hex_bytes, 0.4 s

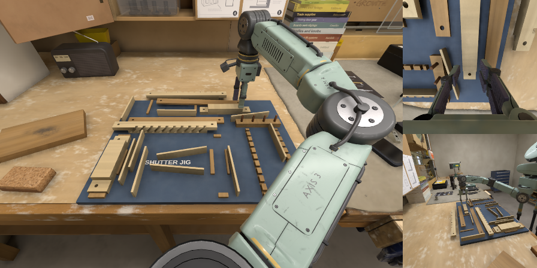R 148 358 562, 0 100 0, -1 0 100, 42. Base. Head 0 44. Camera 432, 0 69 72, 100 0 0

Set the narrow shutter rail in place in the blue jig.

7F87FF84D800800800A73800800800800800
